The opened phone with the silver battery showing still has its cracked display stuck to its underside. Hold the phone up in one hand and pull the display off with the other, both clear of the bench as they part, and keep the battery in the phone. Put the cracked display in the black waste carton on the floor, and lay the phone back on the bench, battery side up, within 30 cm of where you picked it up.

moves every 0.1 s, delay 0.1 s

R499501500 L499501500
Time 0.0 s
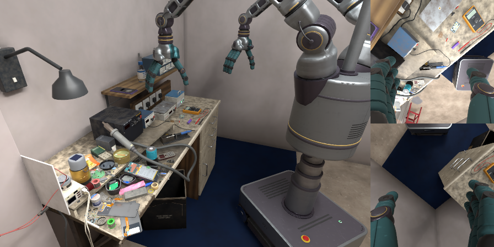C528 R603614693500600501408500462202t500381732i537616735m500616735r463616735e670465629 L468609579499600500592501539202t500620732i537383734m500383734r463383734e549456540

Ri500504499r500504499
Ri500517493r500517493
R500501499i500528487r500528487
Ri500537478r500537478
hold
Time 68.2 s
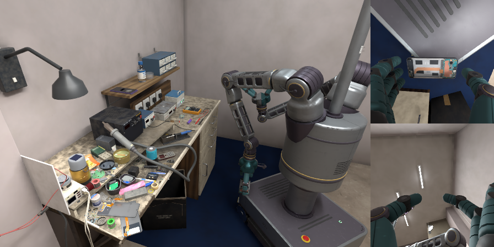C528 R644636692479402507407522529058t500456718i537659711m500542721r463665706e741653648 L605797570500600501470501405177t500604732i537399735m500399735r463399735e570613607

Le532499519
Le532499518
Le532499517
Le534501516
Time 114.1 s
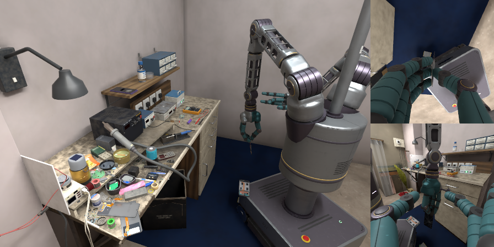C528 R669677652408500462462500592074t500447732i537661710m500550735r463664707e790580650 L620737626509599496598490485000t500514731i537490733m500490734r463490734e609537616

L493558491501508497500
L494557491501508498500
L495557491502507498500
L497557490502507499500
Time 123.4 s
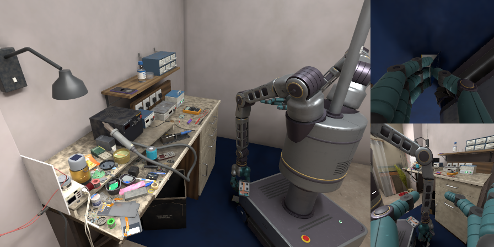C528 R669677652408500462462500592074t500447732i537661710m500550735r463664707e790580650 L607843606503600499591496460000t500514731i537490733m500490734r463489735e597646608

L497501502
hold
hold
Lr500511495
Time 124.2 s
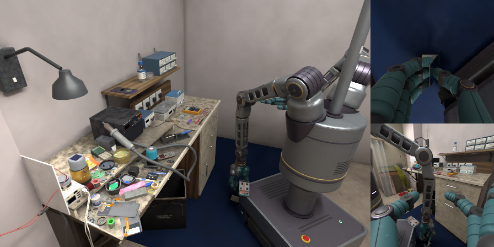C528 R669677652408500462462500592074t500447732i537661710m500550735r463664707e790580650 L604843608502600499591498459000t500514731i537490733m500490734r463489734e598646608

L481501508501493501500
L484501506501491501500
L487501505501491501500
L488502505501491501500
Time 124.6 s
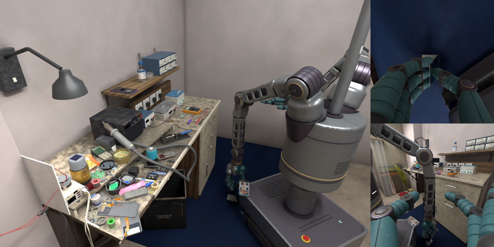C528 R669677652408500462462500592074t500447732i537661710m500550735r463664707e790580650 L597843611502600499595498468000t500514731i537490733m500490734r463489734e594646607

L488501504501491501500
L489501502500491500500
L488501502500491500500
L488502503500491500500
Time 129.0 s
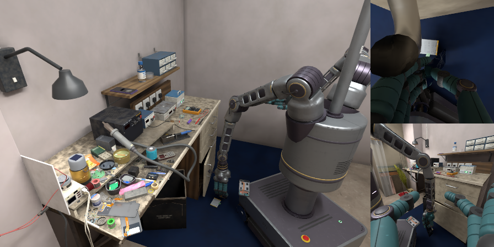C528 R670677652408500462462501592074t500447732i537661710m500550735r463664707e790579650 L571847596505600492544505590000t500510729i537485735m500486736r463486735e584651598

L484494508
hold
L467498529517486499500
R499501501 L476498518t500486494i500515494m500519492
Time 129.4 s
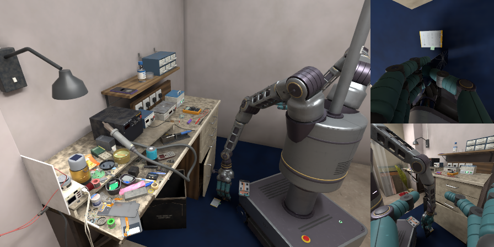C528 R670677651408499461461500592074t500447732i537661710m500550735r463664707e790580650 L576847591502598479554517582000t500507727i537484735m500484737r463483736e606656604

L482500514511490496500
L506506499
R501501501
hold
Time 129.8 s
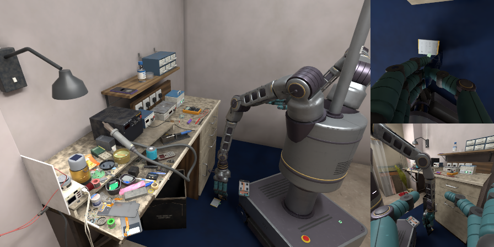C528 R670677652408500462462500592074t500447732i537661710m500550735r463664707e790580650 L571846596505599491544506590000t500506727i537484735m500485737r463484736e587651599

hold
hold
R497501499 L500504500
hold
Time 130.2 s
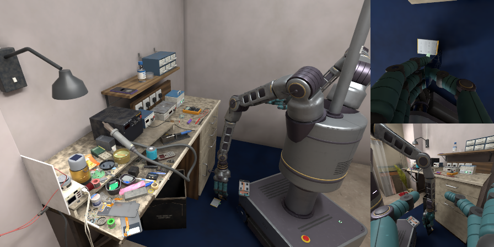C528 R670677652408500462462500592074t500447732i537661710m500550735r463664707e790580650 L571846596506600492543505590000t500506727i537484735m500485737r463484736e585650599

L505501500
L511496502
L514493501
R500501500 L514491501
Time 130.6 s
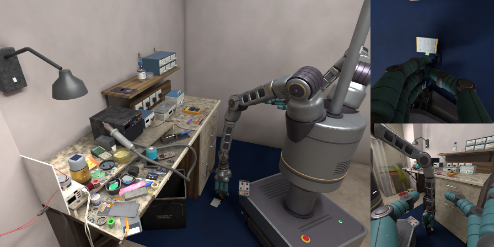C528 R670677652408500462462500592074t500447732i537661710m500550735r463664707e790580650 L573845596506600493543504590000t500507727i537484735m500485737r463484736e583649599

L513492499500498499500
L510492497500496500500
L506494495501493500500
L503496494501490499500
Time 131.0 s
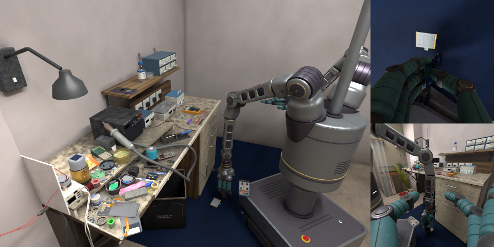C528 R670677652408499462462500592074t500447732i537661710m500550735r463664707e790580650 L577841596505600493540504591000t500507727i537484735m500485737r463484736e580644600

L500497493502488500500
L500497494502488500500
L500497492502488500500
L499498493502488500500
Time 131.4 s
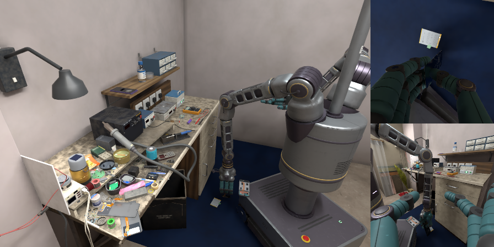C528 R670677652408500462462500592074t500447732i537661710m500550735r463664707e790580650 L578839593504600496524503597000t500507727i537484735m500485737r463484736e567642592

L498498493502488500500
L497498495502488500500
L493499497503487500500
L490500498503485500500
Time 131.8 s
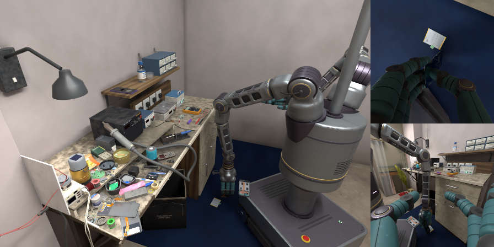C528 R670677652408500462462500592074t500447732i537661710m500550735r463664707e790580650 L577837591503600499507501600000t500507727i537484735m500485737r463484736e556642581

L486501498503484500500
L484501500503484501500
L483502500503484501500
L484501500503483501500
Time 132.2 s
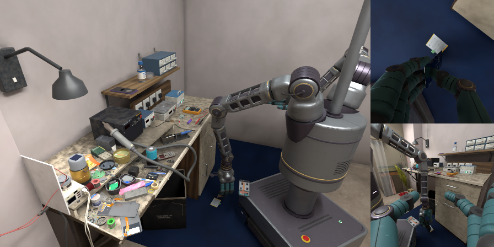C528 R670677652408500462462500592074t500447732i537661710m500550735r463664707e790580650 L572837591501600503484497599000t500507727i537484735m500485737r463484736e547644568

L484501500504483501500
L485501499504483502500
L485502499503483502500t500485493m500518492r500515493
L486502500503484502500
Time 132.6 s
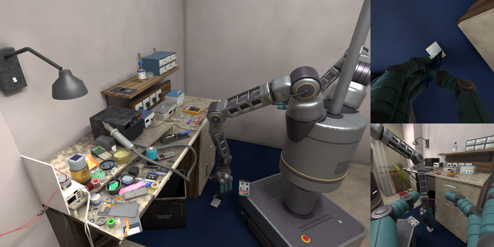C528 R670677652408500462462500592074t500447732i537661710m500550735r463664707e790580650 L565837590498600507461493592000t500507727i537484735m500485737r463484736e542647554

L487502501503486501500
L489502500503488501500
L493501500502493501500
hold
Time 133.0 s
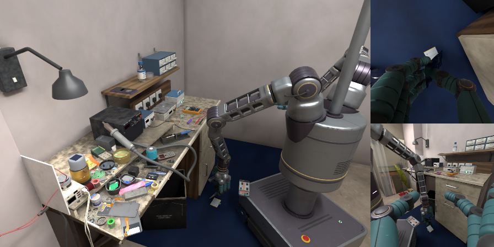C528 R670677652408500462462500592074t500447732i537661710m500550735r463664707e790580650 L560837591495599509444490582000t500507727i537484735m500485737r463484736e539650545

hold
hold
L500506503500497498500
L499510507500494497500
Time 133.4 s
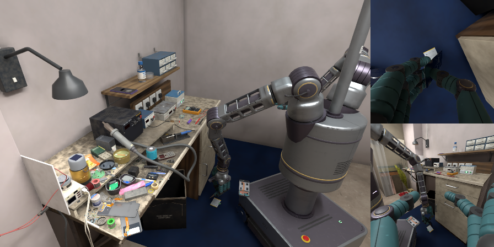C528 R670677652408500462462500592074t500447732i537661710m500550735r463664707e790580650 L560837591494599509444489582000t500507727i537484735m500485737r463484736e539650542

L498513509500493497500
L498512509500494497500
L498512509499494496500
L497511509499494497500
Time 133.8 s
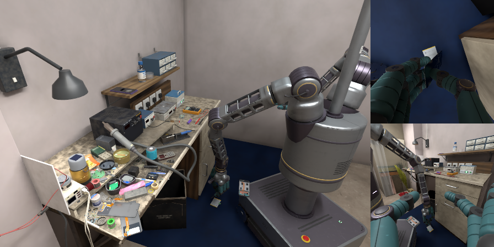C528 R670677652408500462462500592074t500447732i537661710m500550735r463664707e790580650 L560842594498600509436492576000t500507727i537484735m500485737r463484736e542653546

L497511507500496498500
L499511503500498499500
L499511502
L500511500
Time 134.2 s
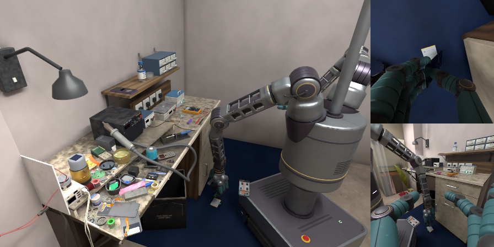C528 R670677652408500462462500592074t500447732i537661710m500550735r463664707e790580650 L559846596501600508431495572000t500507727i537484735m500485737r463484736e546655552

L501509498499500500500
L503507496498500499500e508500515
L503506496497500498500e509499518
L503506497497500497500e508500515
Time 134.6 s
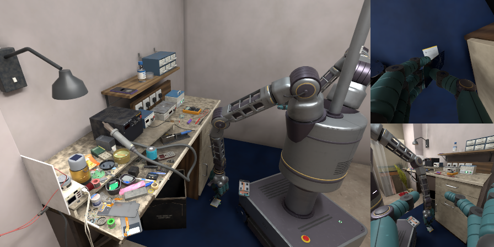C528 R670677652408500462462500592074t500447732i537661710m500550735r463664707e790580650 L560848595502600507431497572000t500506727i537484735m500485737r463484736e549656555

L502504497496500497500e505501508
L501502498496500497500e502502502
L501500498496501496500
L502500497496500496500
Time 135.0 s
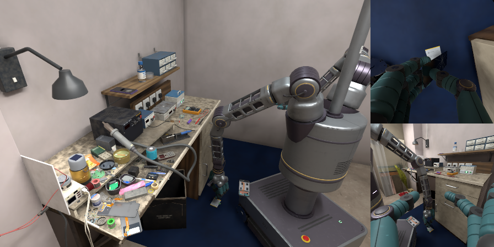C528 R670677652408500462462500592074t500447732i537661710m500550735r463664707e790580650 L561849594506600502431503572000t500506727i537484735m500484737r463484736e551656559

L502499497496500496500
L504499497496500495500
L505500495496500495500
L505500495496500495500
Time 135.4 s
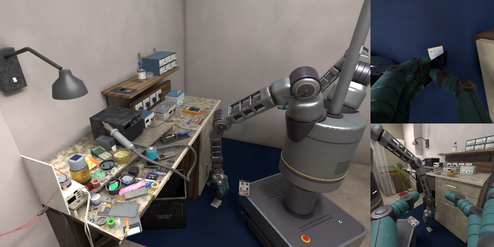C528 R670677652408500462462500592074t500447732i537661710m500550735r463664707e790580650 L562848593512599497432510572000t500506727i537484736m500484737r463484736e550659554

L506500494496500496500
L505500494496500496500
L504501496497500497500
hold
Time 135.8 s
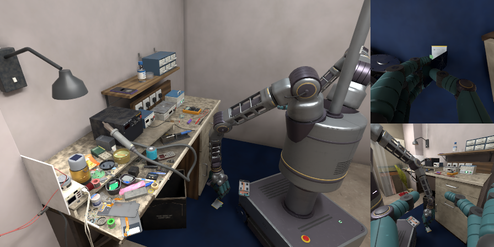C528 R670677652408500462462500592074t500447732i537661710m500550735r463664707e790580650 L565847590517598491433518572000t500506727i537484736m500484737r463483736e550661551

hold
hold
L501502498500504499500
L503502495500508499500
L504502494499510500500
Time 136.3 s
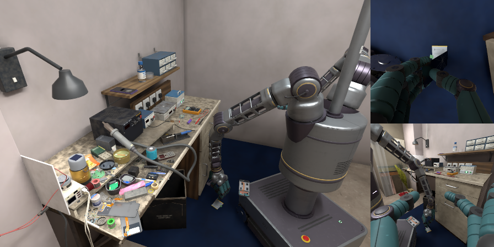C528 R670677652408500462462500592074t500447732i537661710m500550735r463664707e790580650 L565847590517598491434518573000t500506727i537483736m500484737r463484736e551661551

L504502494499511500500
L504502494499511499500
L504502493499511499500
L504501494499511499500
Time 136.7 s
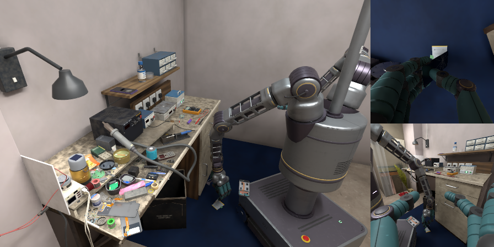C528 R670677652408500462462500592074t500447732i537661710m500550735r463664707e790580650 L567847587515598488445518582000t500506727i537483736m500484737r463484736e551661552

L504501494499511499500
L503502493499511499500
L503502492499511499500
L503502493499511500500
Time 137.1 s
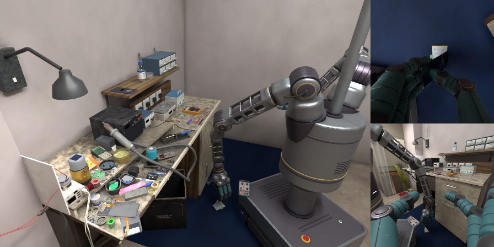C528 R670677652408500462462500592074t500447732i537661710m500550735r463664707e790580650 L568847585514598486457519589000t500506727i537483736m500484737r463484736e551660554

L502501493499511500500
L503502493499511499500e502497508
L502502492499511499500e502498508
L502502492499511499500e502498506
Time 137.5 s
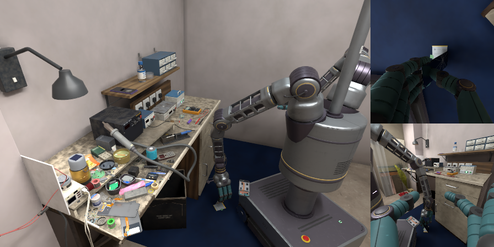C528 R670677652408500462462500592074t500447732i537661710m500550735r463664707e790580650 L569847582511598484474519595000t500506727i537483736m500484737r463484736e551659556

L502501492499511500500e502498505
L501501492499511500500e502499505
L501502492499511500500
L500502492499512499500
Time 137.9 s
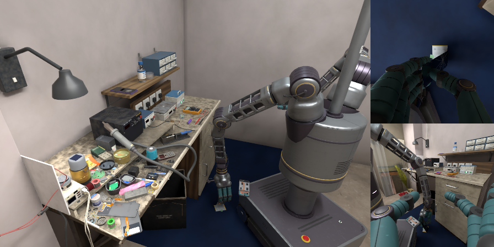C528 R670677652408500462462500592074t500447732i537661710m500550735r463664707e790580650 L569847579508598483487518597000t500506727i537483736m500484737r463484736e552657558

L500501492499511499500
L499501492499511500500
L500502492499511500500
L499502492499511500500
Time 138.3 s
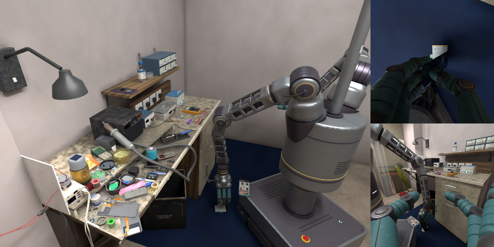C528 R670677652408500462462500592074t500447732i537661710m500550735r463664707e790580650 L569847575505598481505518598000t500506727i537483736m500484737r463484736e552656560

L498501490498511500500
L497501488498511500500
L496501488499511500500
L495502483499509500500
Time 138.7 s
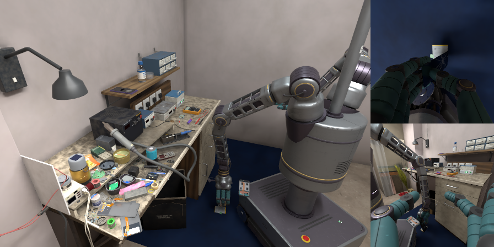C528 R670677652408500462462500592074t500447732i537661710m500550735r463664707e790580650 L568847572502598480521519596000t500506727i537483736m500484737r463484736e552655562

L494502478499507500500
L492502473499504500500
L491501470
L491501468
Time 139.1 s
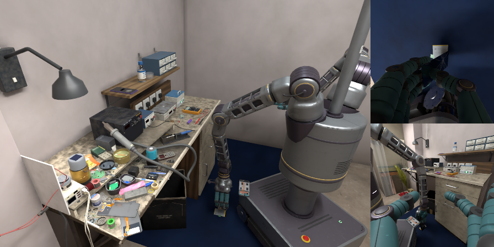C528 R670677652408500462462500592074t500447732i537661710m500550735r463664707e790580650 L566847565500598480531519593000t500506727i537483736m500484737r463484736e550654561

L491502469
L491502470
L490501469
L491501472499496500500
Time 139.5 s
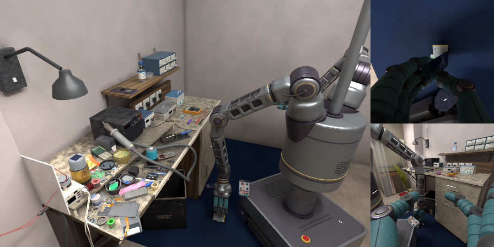C528 R670677652408500462462500592074t500447732i537661710m500550735r463664707e790580650 L562847553500598481531518593000t500506727i537483736m500484737r463484736e546653555

L494502475498492500500
L495502481498489500500
L497501485499489500500
L498501488499489500500
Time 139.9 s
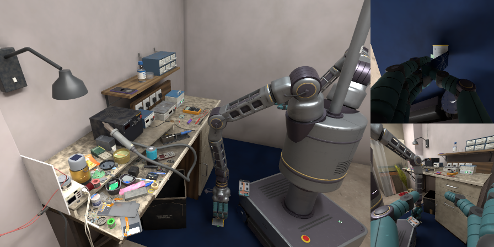C528 R670677652408500462462500592074t500447732i537661710m500550735r463664707e790580650 L559847541502598480522519596000t500506727i537483736m500484737r463483736e543653548

L500502489499489500500
L500502491499489500500
L500502490499489500500
L500502490499489500500
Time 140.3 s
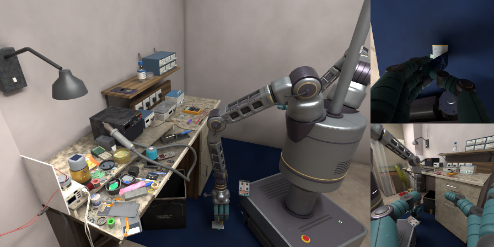C528 R670677652408500462462500592074t500447732i537661710m500550735r463664707e790580650 L559847536505598481507519598000t500506727i537483736m500484737r463484736e541653542

L501502490499489500500
L501501490500489500500
L502501490500489500500
L502502489499489500500
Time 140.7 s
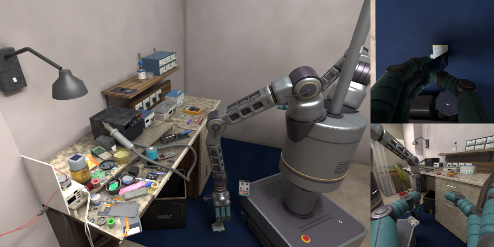C528 R670677652408500462462500592074t500447732i537661710m500550735r463664707e790580650 L559847533508598482491519598000t500506727i537483736m500484737r463484736e539653536

L502502490499489499500
L503502489499489499500
L504501486500489500500e496500480
L508502482500490500500e496501477
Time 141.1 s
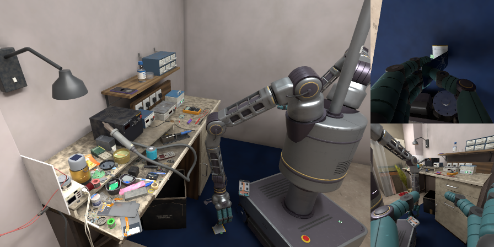C528 R670677652408500462462500592074t500447732i537661710m500550735r463664707e790580650 L560847528511598483476519595000t500506727i537483736m500484737r463483736e538653530

L509502476499491500500
L512502473
L512501472500498499500
L512502473
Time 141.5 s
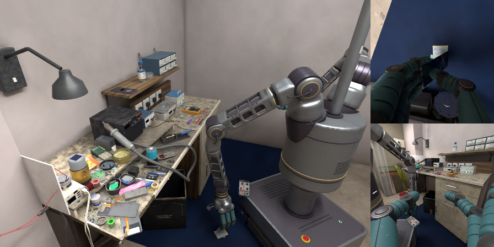C528 R670677652408500462462500592074t500447732i537661710m500550735r463664707e790580650 L564847520512598484465519592000t500506727i537483736m500484737r463484736e536653520

L510502477
L506501486
hold
hold
